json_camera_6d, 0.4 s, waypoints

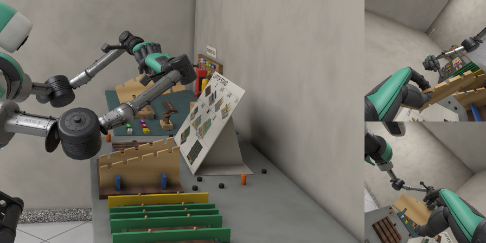R -96 -121 1579, -21 49 85, -45 -82 36, 64, tips 15 8 125, 23 89 126, 6 85 125, -10 40 66, -21 39 60. L -99 -160 1692, 35 86 -37, -28 48 83, 4, tips 15 -35 124, 24 -54 126, 7 -55 125, -10 -43 56, -22 -41 51. Base. Camera 531, 3 -97 -23
{"right": {"position": [-0.096, -0.121, 1.579], "rotation": [-0.868, 0.307, -0.391, -0.451, -0.817, 0.359], "gripper": 0.064, "thumb": [0.015, 0.008, 0.125], "index": [0.023, 0.089, 0.126], "middle": [0.006, 0.085, 0.125], "ring": [-0.010, 0.040, 0.066], "little": [-0.021, 0.039, 0.060]}, "left": {"position": [-0.099, -0.160, 1.692], "rotation": [-0.892, 0.192, -0.409, -0.279, 0.478, 0.833], "gripper": 0.004, "thumb": [0.015, -0.035, 0.124], "index": [0.024, -0.054, 0.126], "middle": [0.007, -0.055, 0.125], "ring": [-0.010, -0.043, 0.056], "little": [-0.022, -0.041, 0.051]}, "base": [0.000, 0.000, 0.000]}

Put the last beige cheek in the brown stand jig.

{"right": {"position": [-0.089, -0.086, 1.525], "rotation": [-0.895, 0.241, -0.375, -0.416, -0.755, 0.507], "gripper": 0.032, "thumb": [0.015, 0.024, 0.125], "index": [0.023, 0.071, 0.126], "middle": [0.006, 0.065, 0.126], "ring": [-0.010, 0.041, 0.066], "little": [-0.021, 0.039, 0.060]}, "left": {"position": [-0.099, -0.161, 1.692], "rotation": [-0.892, 0.192, -0.409, -0.279, 0.478, 0.833], "gripper": 0.000, "thumb": [0.017, -0.051, 0.119], "index": [0.022, -0.046, 0.123], "middle": [0.006, -0.047, 0.121], "ring": [-0.010, -0.043, 0.055], "little": [-0.021, -0.041, 0.052]}, "base": [0.000, 0.000, 0.000]}
